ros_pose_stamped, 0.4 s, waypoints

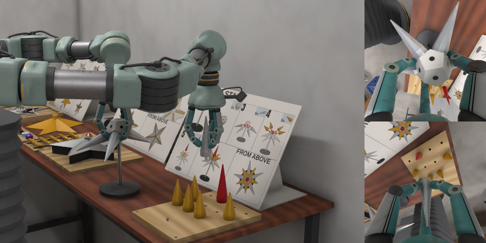R 588 -355 177, 0 -1 -100, -92 -38 0, 19, tips 0 -15 147, 16 10 146, -17 10 146. L 501 -95 162, -1 0 -100, 84 55 -1, 54, tips 0 57 146, 20 -13 146, -20 -13 146. Base. Camera -464 -1342 595, 68 69 -25, 72 -70 0
right_pose: {position: {x: 0.5877, y: -0.3555, z: 0.1768}, orientation: {x: 0.832, y: -0.555, z: 0.002, w: 0.002}}
right_gripper: {position: 0.0191}
right_thumb: {thumb_x: 0.0000, thumb_y: -0.0151, thumb_z: 0.1467}
right_index: {index_x: 0.0155, index_y: 0.0095, index_z: 0.1464}
right_middle: {middle_x: -0.0166, middle_y: 0.0098, middle_z: 0.1460}
left_pose: {position: {x: 0.5014, y: -0.0948, z: 0.1616}, orientation: {x: -0.477, y: -0.879, z: 0.001, w: 0.005}}
left_gripper: {position: 0.0537}
left_thumb: {thumb_x: 0.0000, thumb_y: 0.0566, thumb_z: 0.1464}
left_index: {index_x: 0.0202, index_y: -0.0131, index_z: 0.1463}
left_middle: {middle_x: -0.0200, middle_y: -0.0130, middle_z: 0.1461}
base: {forward: 0.0000, left: 0.0000, turn_left: 0.000}

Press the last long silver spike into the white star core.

right_pose: {position: {x: 0.5872, y: -0.3553, z: 0.1771}, orientation: {x: 0.832, y: -0.555, z: 0.003, w: 0.002}}
right_gripper: {position: 0.0043}
right_thumb: {thumb_x: 0.0000, thumb_y: -0.0022, thumb_z: 0.1404}
right_index: {index_x: 0.0002, index_y: 0.0003, index_z: 0.1381}
right_middle: {middle_x: -0.0025, middle_y: 0.0013, middle_z: 0.1388}
left_pose: {position: {x: 0.4992, y: -0.0866, z: 0.1692}, orientation: {x: -0.670, y: -0.742, z: -0.003, w: 0.002}}
left_gripper: {position: 0.0390}
left_thumb: {thumb_x: 0.0000, thumb_y: 0.0368, thumb_z: 0.1455}
left_index: {index_x: -0.0006, index_y: 0.0005, index_z: 0.1348}
left_middle: {middle_x: 0.0007, middle_y: 0.0007, middle_z: 0.1348}
base: {forward: 0.0000, left: -0.0001, turn_left: 0.000}
